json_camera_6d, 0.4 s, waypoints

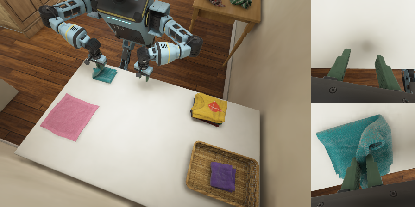R -407 -265 1109, -10 44 89, -94 -33 5, 13. L -82 -174 1027, -6 46 88, -86 -48 19, 46. Base. Camera 969, 5 -46 -88
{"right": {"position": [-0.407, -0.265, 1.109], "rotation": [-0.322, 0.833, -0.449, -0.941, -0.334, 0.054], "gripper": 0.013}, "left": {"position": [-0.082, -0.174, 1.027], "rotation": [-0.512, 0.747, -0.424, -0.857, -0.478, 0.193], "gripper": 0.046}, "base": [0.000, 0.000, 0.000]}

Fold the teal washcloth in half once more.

{"right": {"position": [-0.403, -0.262, 1.109], "rotation": [-0.322, 0.834, -0.447, -0.938, -0.345, 0.033], "gripper": 0.006}, "left": {"position": [-0.082, -0.174, 1.027], "rotation": [-0.512, 0.747, -0.423, -0.857, -0.477, 0.194], "gripper": 0.046}, "base": [0.000, -0.001, 0.000]}
